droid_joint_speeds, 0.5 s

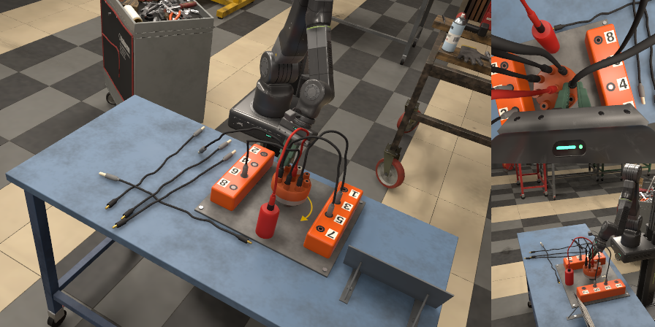R joints -45 28 114 -45 30 93, 453 213 156, 43 -8 -90, -18 -98 0, 14. Torso joints 500. Base. Camera 1569 529 1028, -73 -29 -62, -46 88 14

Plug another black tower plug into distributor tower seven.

[0.02, 0.07, 0.04, -0.14, -0.08, 0.15, 1.00, -0.001, 0.000, 0.000, 0.000]
